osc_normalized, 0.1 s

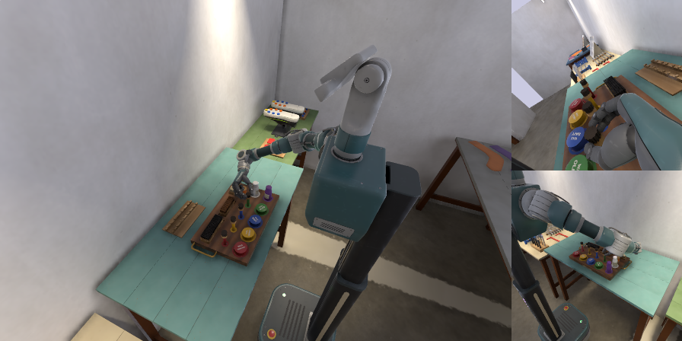R 412 -193 905, -78 49 -40, 53 85 1, 23, tips 15 27 124, 24 65 125, 6 66 125, -10 43 56, -22 42 51. Base. Camera 84 564 1754, 28 -71 -64, -92 -39 3

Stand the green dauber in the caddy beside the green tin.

[0.003, 0.001, 0.002, 0.000, 0.000, 0.000, 0.35, 0.000, -0.031, -0.001, 0.000, 0.021, 0.000, 0.000, 0.021, 0.000, 0.002, -0.003, 0.009, -0.003, -0.006, 0.007, 0.000, 0.000, 0.000]
